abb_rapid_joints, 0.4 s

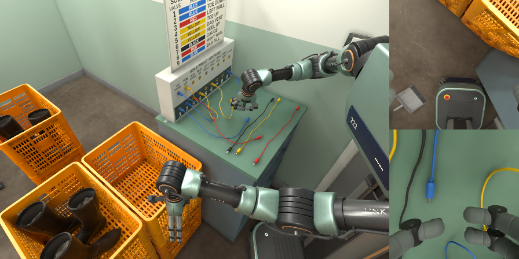R joints -15 55 117 34 -99 33, 353 -483 83, -2 -33 -94, 98 -21 6, 18, tips 0 -18 130, 12 17 131, -12 17 131. L joints 44 -17 55 -12 -100 100, 615 83 86, 0 0 -100, 0 -100 0, 126, tips 0 75 145, 12 -74 147, -12 -74 147. Torso joints 811. Base. Camera 528 388 823, 6 -69 -72, -100 -7 -2
T_ROB_R: MoveAbsJ [-14.7,55.0,117.2,34.5,-99.5,32.7], vmax, fine, tool0;
T_ROB_R: g_MoveTo 18.2;
T_ROB_R: Set_thumb [0.0,-18.1,129.7];
T_ROB_R: Set_index [11.5,17.0,130.7];
T_ROB_R: Set_middle [-11.5,17.3,130.7];
T_ROB_L: MoveAbsJ [43.5,-17.0,55.0,-12.4,-99.6,99.9], vmax, fine, tool0;
T_ROB_L: g_MoveTo 126.1;
T_ROB_L: Set_thumb [0.0,75.1,145.4];
T_ROB_L: Set_index [11.5,-74.1,146.5];
T_ROB_L: Set_middle [-11.5,-74.1,146.5];
Set_torso [811.0];
Set_base [0.0,0.0,0.0];

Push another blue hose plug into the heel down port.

T_ROB_R: MoveAbsJ [-20.6,52.6,115.4,32.5,-94.6,45.8], vmax, fine, tool0;
T_ROB_R: g_MoveTo 18.1;
T_ROB_R: Set_thumb [0.0,-18.3,129.6];
T_ROB_R: Set_index [11.5,16.9,130.8];
T_ROB_R: Set_middle [-11.5,18.1,130.6];
T_ROB_L: MoveAbsJ [43.6,-16.9,54.7,-12.3,-99.4,99.9], vmax, fine, tool0;
